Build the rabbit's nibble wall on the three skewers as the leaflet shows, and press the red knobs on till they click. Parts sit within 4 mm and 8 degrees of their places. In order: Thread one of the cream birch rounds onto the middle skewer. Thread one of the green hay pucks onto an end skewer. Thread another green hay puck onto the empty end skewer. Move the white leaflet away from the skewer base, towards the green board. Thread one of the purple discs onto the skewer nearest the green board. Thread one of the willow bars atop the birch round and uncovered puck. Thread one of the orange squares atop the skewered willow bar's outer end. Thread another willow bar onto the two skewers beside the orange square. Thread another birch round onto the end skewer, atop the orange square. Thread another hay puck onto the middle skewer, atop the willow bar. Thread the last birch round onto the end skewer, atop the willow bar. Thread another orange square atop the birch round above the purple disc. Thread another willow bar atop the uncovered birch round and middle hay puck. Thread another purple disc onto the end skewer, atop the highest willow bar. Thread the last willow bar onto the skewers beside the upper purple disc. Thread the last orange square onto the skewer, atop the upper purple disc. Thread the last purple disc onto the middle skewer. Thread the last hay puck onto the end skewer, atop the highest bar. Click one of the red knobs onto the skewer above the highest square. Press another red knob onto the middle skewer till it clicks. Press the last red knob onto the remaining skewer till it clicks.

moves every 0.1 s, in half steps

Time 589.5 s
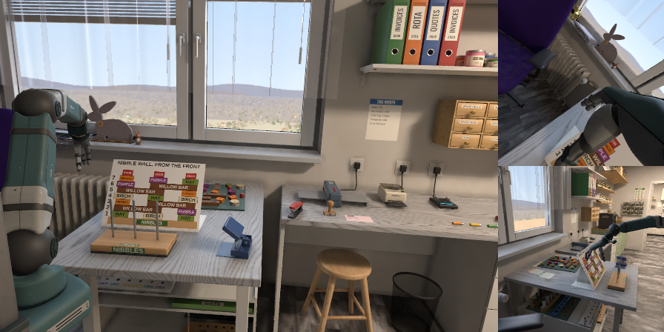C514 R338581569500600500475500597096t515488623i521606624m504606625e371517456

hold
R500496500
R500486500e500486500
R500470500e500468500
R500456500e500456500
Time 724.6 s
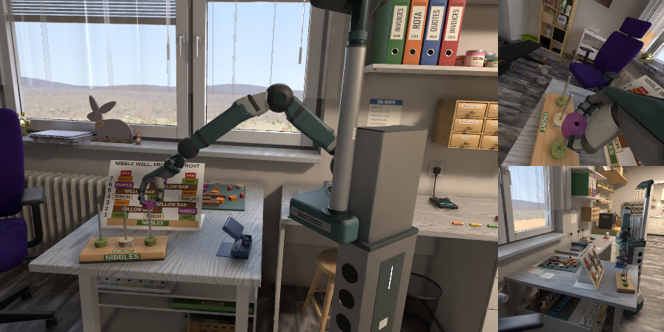C514 R419601521489595472408500538038t515519625i525573626m506572625e528506527

R501548502498502501500
R500560500498502501500
R500566500
R500566500
R500568500
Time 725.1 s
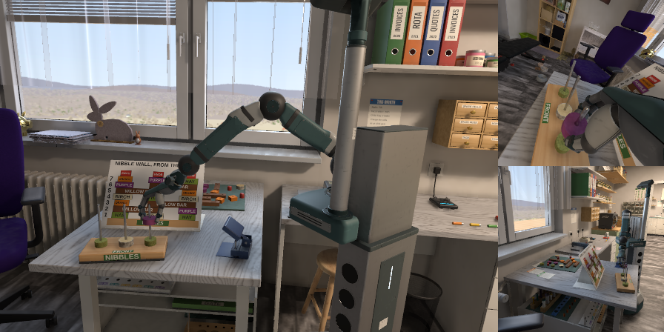C514 R419617521488595472408500539038t515519625i525573626m506572625e523513527

R500566500
R501556502
R501546502
R501532502
R502522499
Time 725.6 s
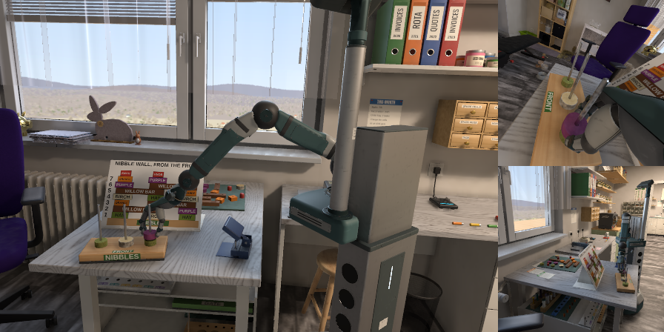C514 R419630521488595472408500539038t515519625i525572626m506572625e518520528

R500510500
R500506500
hold
hold
hold
Rt501506499i499496499m500498499
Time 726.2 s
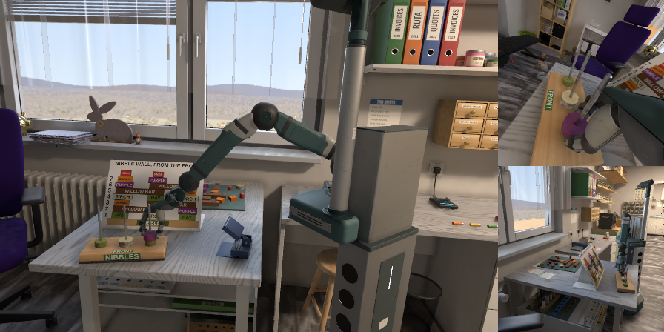C514 R419631521488595472408500539038t515519625i525573626m506572625e517521528

R500498500t500499500i500499500m500499500
R500496500t500498500i500502500m500502500
R500494500t500496500i500505500m500505500
R500490500t500492500i500511500m500511500
R501482502t500493500m500509500
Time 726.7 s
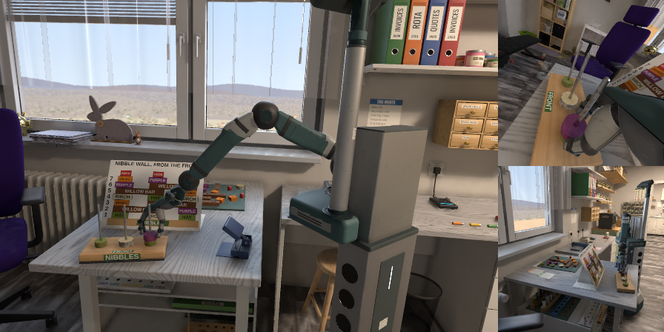C514 R418629521488595472408500539053t515512625i525581626m506580625e518521528

R501468502t500497500i499505500m500505500
R502450503
R507424510500502500500
R510402515500504500500
R516394523499506498500
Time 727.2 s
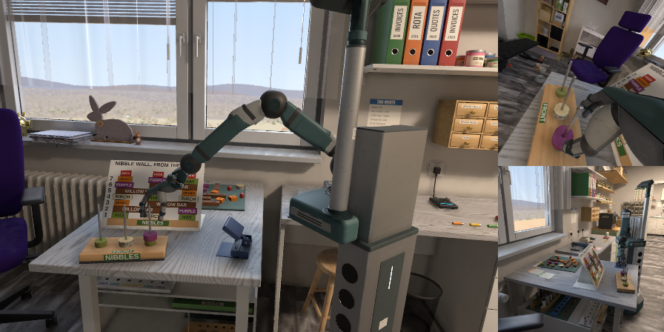C514 R420614523487595472408500540057t515511625i524583626m506583625e524511528

R520396533499506498500
R524404542500508500500
R529408550498510501500
R532414558498512501500
R535418566498514501500
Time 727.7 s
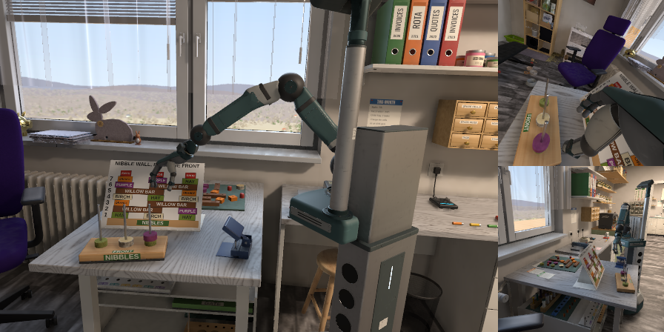C514 R427587536484595472413500549057t515511625i524583626m506583625e538497532

R539428572497516499500
R543432577497518499500
R544440583498518501500
R547446587498518501500
R547454591498520501500
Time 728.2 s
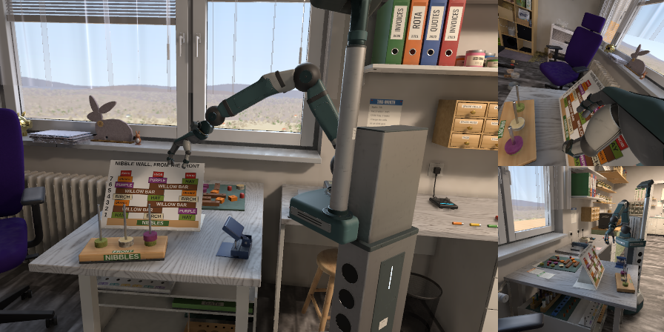C514 R438571556478594473422500562057t515511625i524583626m506583625e551488536

R548462596497522499500
R546470600498524501500
R545476602498524501500
R545482602498524501500
R545488605498524501500
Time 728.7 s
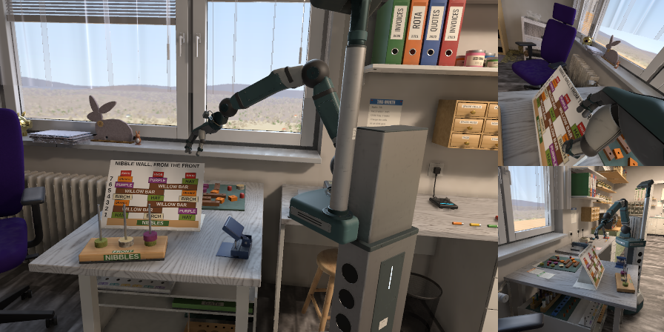C514 R449564581471593476437501577057t515511625i524583626m506583625e560484540

R541498607499524503500
R539506607499524503500
R537512608499524503500
R537518608499522503500
R536526606499522503500
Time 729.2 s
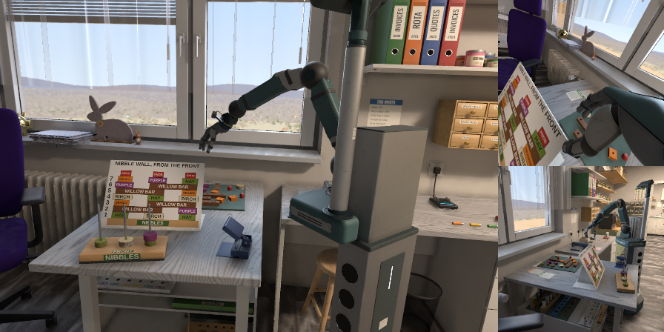C514 R458567608464591481454500589057t515511625i524583626m506583625e561486547

R533530606499522503500
R529536604499520503500
R528542602499520503500
R528548599499518503500
R527554597499518503500
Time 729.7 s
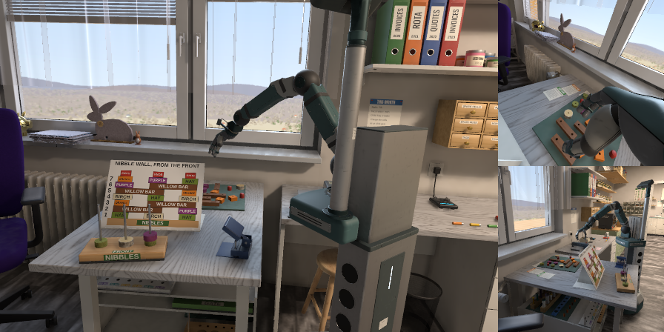C514 R465577634459590487470501595057t515511625i524583626m506583625e557492559

R524558592502516503500
R523564588502514503500
R523570584501514502500
R522576579499514503500
R519582574499512503500
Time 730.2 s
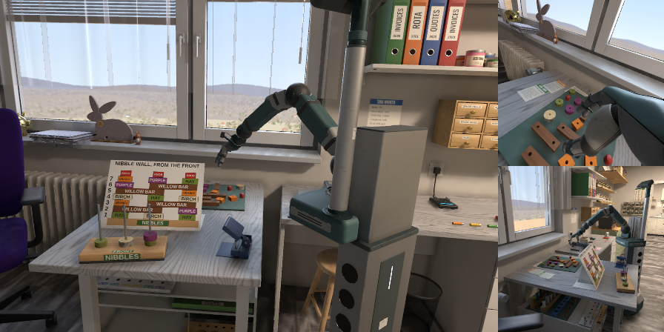C514 R470595655456590492483501598057t515511625i524583626m506583625e551503573

R519588567501510502500
R516592559501508502500
R515598550501508502500
R511602538501506502500
R509602528501504502500
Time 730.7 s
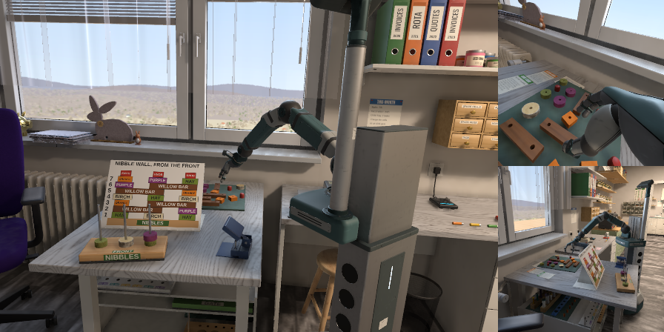C514 R473620668455589495489501599057t515511625i524583626m506583625e547521586

R507588517
R504568509501502502500
R502544506
R502528503
R501514502
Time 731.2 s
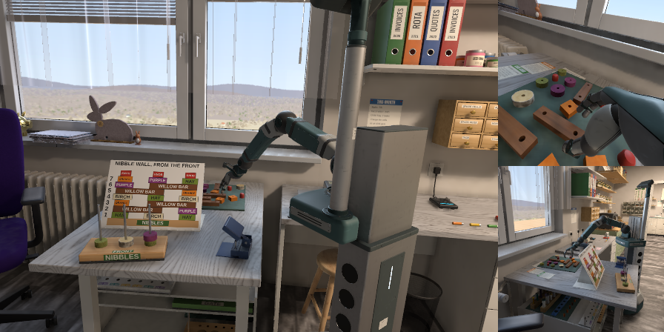C514 R473634670454589495490500600057t515511625i524583626m506583625e544532590

hold
hold
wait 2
R500504500t500506500i500496500m500495500
R500508500
R501510502i500496500m500495500
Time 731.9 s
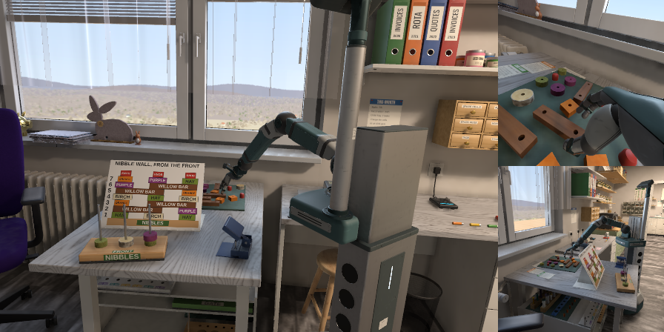C514 R473635671454589496490500600050t515514625i524580626m506579625e544533591

R501510502t500504500i500495500m500495500
R502518499t500504500i500495500m500495500
R502526499t500504500i500494500m500495500
R500528500t500504500i500494500m500495500
R500522500t500504500i500494500m500495500
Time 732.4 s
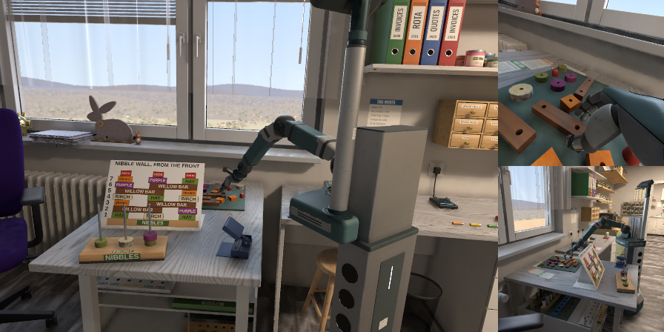C514 R473640671454589496490500600037t515520625i524573626m506572625e543536592

R500514500t500505500i500494500m500495500
Rt500505500i500494500m500495500
Rt500505499i500493499m500495500
Rt500500499i500499499m500495500
Rt500502499i500497499m501500500
